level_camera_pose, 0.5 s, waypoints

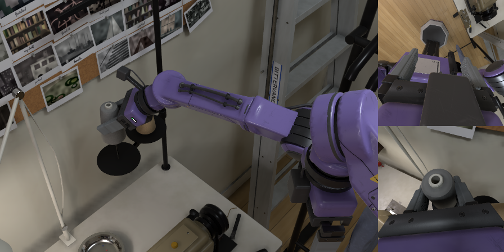R -205 804 782, -79 61 13, 16 0 99, 52. L 177 576 348, 0 100 0, -2 0 100, 94. Camera 1248, 0 73 69, 100 0 0
R449701446421561513516500599052 L544644337500600500498500600094

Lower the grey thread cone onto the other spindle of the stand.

R449718446422561512516501599043
